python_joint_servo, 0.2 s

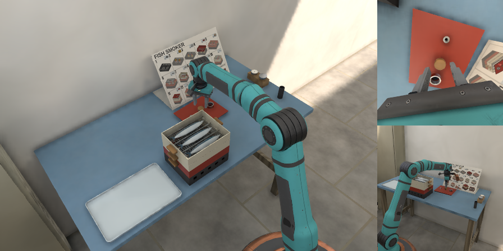R joints -6 20 83 0 76 50, 854 80 868, 1 0 -100, 70 71 0, 48. Base. Camera -237 556 1933, 65 -24 -72, -38 -92 -3
arm.servo_j([-0.101, 0.354, 1.455, -0.002, 1.322, 0.878])
arm.gripper.move(0.048)
base.move(0.000, 0.000, 0.000)

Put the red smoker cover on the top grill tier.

arm.servo_j([-0.101, 0.361, 1.491, -0.006, 1.278, 0.877])
